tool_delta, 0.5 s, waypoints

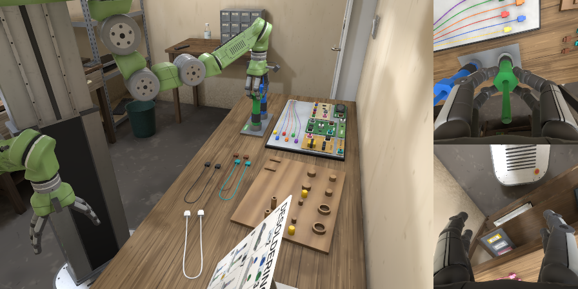R -414 586 555, 0 100 0, 78 0 63, 126, tips 18 -74 147, 18 74 147, -18 74 147, -18 -74 147. L 153 458 1157, 0 100 0, -57 0 -82, 20, tips 19 18 146, 18 -18 146, -18 -18 146, -18 18 145. Base. Camera 1427, -1 51 86, 100 3 0

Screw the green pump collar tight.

L500500501500500588484t500486494i500521492m500520492r500480492 B500500500
